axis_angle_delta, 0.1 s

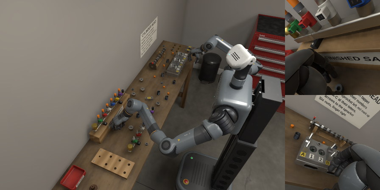R 342 -522 160, 1 1 -100, 92 -40 0, 36, tips 17 21 123, 26 73 125, 6 73 124, -13 40 66. L 673 210 30, 0 0 -100, -75 -66 0, 28, tips 17 -25 124, 26 -69 125, 6 -69 124, -13 -40 67. Base. Camera 211 963 1194, 26 -66 -71, -93 -36 0

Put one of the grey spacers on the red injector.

right position: 0.0 0.0 0.0; thumb: 0.0 -0.1 0.0; index: 0.0 -0.1 0.0; middle: 0.0 0.1 0.0; ring: 0.0 0.0 0.0
left position: 0.0 -0.1 -0.6; rotation: -0.49 -0.78 -0.39 0.1; gripper: 2.7; thumb: 0.0 0.0 0.0; index: 0.0 0.0 0.0; middle: 0.0 0.0 0.0; ring: 0.0 0.0 0.0
base: 0.0 0.0 0.0
